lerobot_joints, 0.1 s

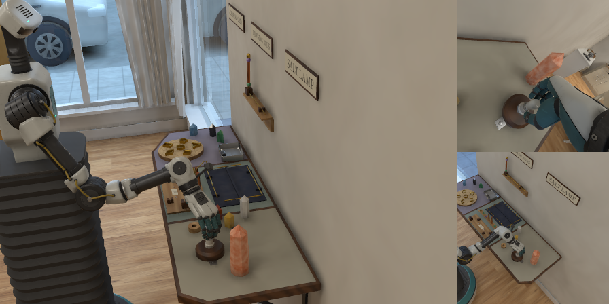R joints 24 14 81 -18 -85 54, 525 -415 86, -1 0 -100, 51 -86 0, 31, tips 15 24 124, 21 70 125, 4 70 125, -13 70 122, -27 72 109. Torso joints 445. Base. Camera 330 -1784 1049, 17 88 -44, 98 -21 -4
{"j1.pos": 24.5, "j2.pos": 13.7, "j3.pos": 81.4, "j4.pos": -17.6, "j5.pos": -84.9, "j6.pos": 53.9, "grip.pos": 32, "thumb_x.pos": 15.2, "thumb_y.pos": 23.8, "thumb_z.pos": 123.9, "index_x.pos": 21.1, "index_y.pos": 69.9, "index_z.pos": 125.1, "middle_x.pos": 4.3, "middle_y.pos": 70.0, "middle_z.pos": 124.9, "ring_x.pos": -12.6, "ring_y.pos": 70.3, "ring_z.pos": 122.0, "little_x.pos": -27.3, "little_y.pos": 72.2, "little_z.pos": 109.1, "t1.pos": 445.2, "forward.pos": 0.0, "left.pos": 0.0, "turn_left.pos": 0.0}

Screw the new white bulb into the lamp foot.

{"j1.pos": 18.4, "j2.pos": 21.3, "j3.pos": 90.3, "j4.pos": 2.7, "j5.pos": -76.5, "j6.pos": 30.4, "grip.pos": 32, "thumb_x.pos": 15.3, "thumb_y.pos": 23.6, "thumb_z.pos": 124.0, "index_x.pos": 21.2, "index_y.pos": 70.2, "index_z.pos": 125.2, "middle_x.pos": 4.5, "middle_y.pos": 70.4, "middle_z.pos": 125.0, "ring_x.pos": -12.6, "ring_y.pos": 70.4, "ring_z.pos": 122.0, "little_x.pos": -27.2, "little_y.pos": 72.4, "little_z.pos": 109.1, "t1.pos": 445.2, "forward.pos": 0.0, "left.pos": -0.1, "turn_left.pos": 0.0}
